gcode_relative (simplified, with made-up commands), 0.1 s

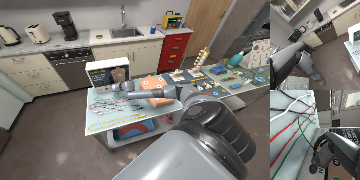R 673 -255 48, 61 -34 -72, 48 88 0, 0, tips 16 34 108, 25 54 108, 6 45 64, -14 43 56. L 522 294 598, 0 0 -100, -100 0 0, 96, tips 17 13 122, 29 -106 123, 6 -107 125, -18 -107 121. Base. Head -36 47. Camera 115 -47 662, 55 -40 -74, -59 -81 0

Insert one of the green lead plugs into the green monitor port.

T1 G91 G1 X-1.3 Y0.9 Z2.1 A0.0 B0.0 C0.0 S1.0
T1 M100 (thumb) 0.0 -1.1 0.1
